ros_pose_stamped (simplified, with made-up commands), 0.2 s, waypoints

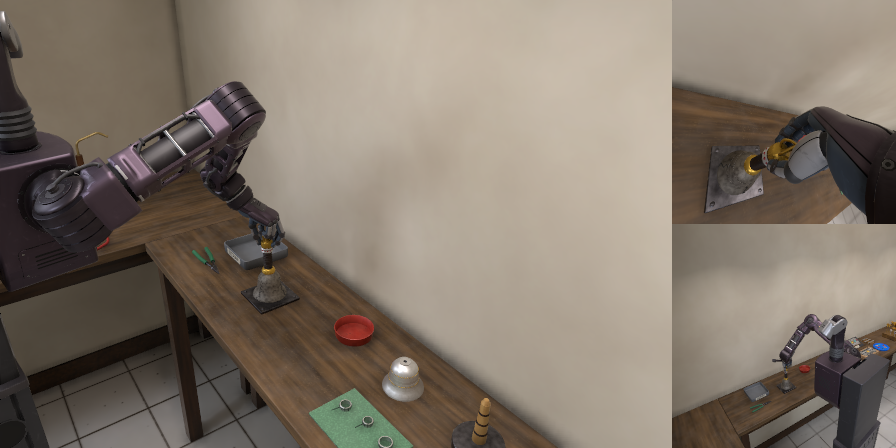R 496 -68 160, 0 0 -100, 69 -72 0, 21, tips 14 22 104, 20 56 105, 4 56 104, -8 33 50, -18 33 46. Base. Camera -146 -967 768, 62 64 -46, 72 -69 1
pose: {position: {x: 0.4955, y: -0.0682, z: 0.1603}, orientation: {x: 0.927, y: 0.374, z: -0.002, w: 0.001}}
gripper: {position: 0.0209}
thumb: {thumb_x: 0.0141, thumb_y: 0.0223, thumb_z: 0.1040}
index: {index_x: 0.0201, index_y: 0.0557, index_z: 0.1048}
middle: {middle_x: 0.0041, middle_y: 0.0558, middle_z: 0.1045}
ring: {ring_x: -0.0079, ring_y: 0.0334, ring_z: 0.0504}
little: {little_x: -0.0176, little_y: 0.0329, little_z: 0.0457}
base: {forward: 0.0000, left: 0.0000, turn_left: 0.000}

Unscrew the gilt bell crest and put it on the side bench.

pose: {position: {x: 0.4959, y: -0.0689, z: 0.1598}, orientation: {x: 0.809, y: 0.588, z: -0.001, w: -0.001}}
gripper: {position: 0.0061}
thumb: {thumb_x: 0.0153, thumb_y: 0.0489, thumb_z: 0.0938}
index: {index_x: 0.0180, index_y: 0.0413, index_z: 0.1000}
middle: {middle_x: 0.0042, middle_y: 0.0427, middle_z: 0.0988}
ring: {ring_x: -0.0079, ring_y: 0.0339, ring_z: 0.0487}
little: {little_x: -0.0175, little_y: 0.0334, little_z: 0.0440}
base: {forward: 0.0000, left: -0.0001, turn_left: 0.000}
